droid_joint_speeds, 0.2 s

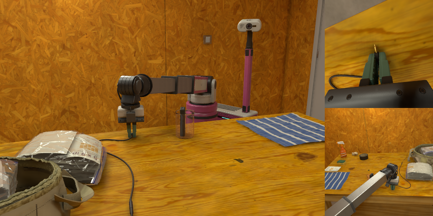R joints -26 100 242 283 0 -99 153, 883 465 13, 0 0 -100, -81 59 0, 6. Camera 1494 1332 385, -64 -72 -25, -74 67 -2

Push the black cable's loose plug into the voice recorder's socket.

[0.00, 0.05, -0.007, -0.008, 0.08, 0.05, 0.01, 1.00]
